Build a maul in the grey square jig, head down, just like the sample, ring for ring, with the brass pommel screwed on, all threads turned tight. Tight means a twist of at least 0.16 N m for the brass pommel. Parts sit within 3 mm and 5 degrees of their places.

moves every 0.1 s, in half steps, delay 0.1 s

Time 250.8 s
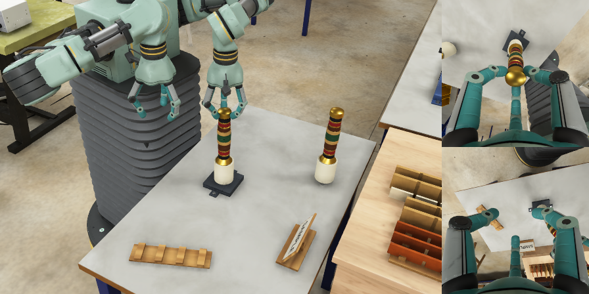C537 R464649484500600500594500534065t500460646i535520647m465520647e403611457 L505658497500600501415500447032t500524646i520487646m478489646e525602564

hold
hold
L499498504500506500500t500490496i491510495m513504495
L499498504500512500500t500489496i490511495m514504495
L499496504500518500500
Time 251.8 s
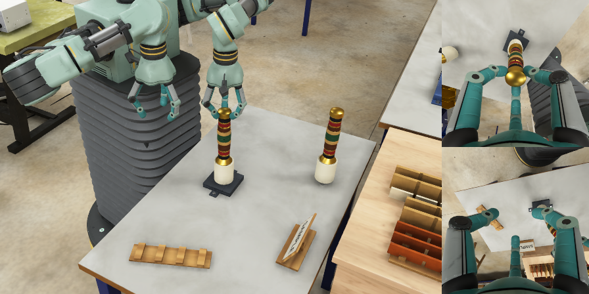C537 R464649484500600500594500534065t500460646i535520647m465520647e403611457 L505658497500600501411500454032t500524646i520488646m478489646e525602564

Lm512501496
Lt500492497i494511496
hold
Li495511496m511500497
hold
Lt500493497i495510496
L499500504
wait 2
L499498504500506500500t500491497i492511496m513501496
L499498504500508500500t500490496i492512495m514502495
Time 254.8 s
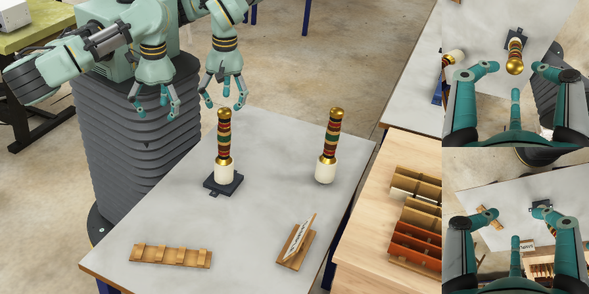C537 R464649484500600500594500534065t500460646i535520647m465520647e403611457 L504648500500600500408500462064t500540646i535480646m466481646e524594569

L474454611
L476460599500498502500
L481470576
L487482544
hold
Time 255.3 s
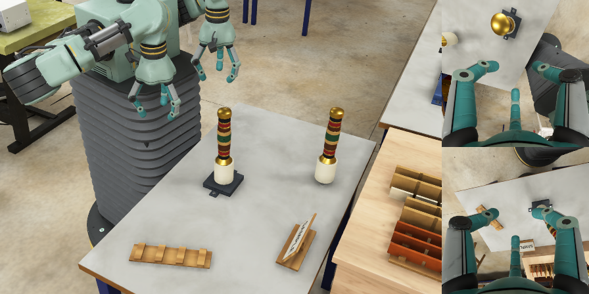C537 R464649485500600500594500534065t500460646i535520647m465520647e403612457 L499639519500600499408500461064t500540646i535480646m466480646e532589582

hold
L499496504500500500500
L501496504
hold
hold
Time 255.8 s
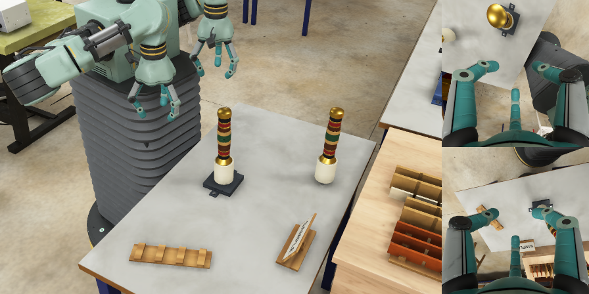C537 R464649484500600500594500534065t500460646i535520647m465520647e403611457 L499639521500600500408500461064t500540646i535480646m466480646e532588583

hold
hold
hold
hold
hold
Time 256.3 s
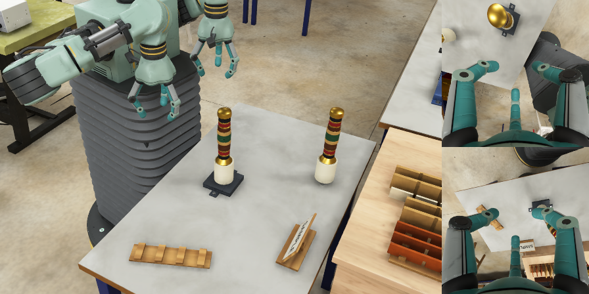C537 R464649484500600500594500534065t500460646i535520647m465520647e403611457 L499639521500600500408500461064t500540646i535480646m466480646e532588583

hold
hold
hold
hold
hold
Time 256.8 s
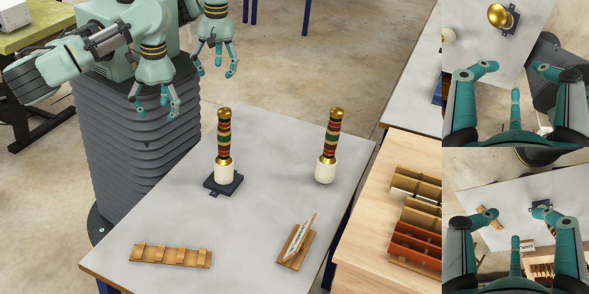C537 R464649484500600500594500534065t500460646i535520647m465520647e403611457 L499639521500600500408500461064t500540646i535480646m466480646e532588583

done
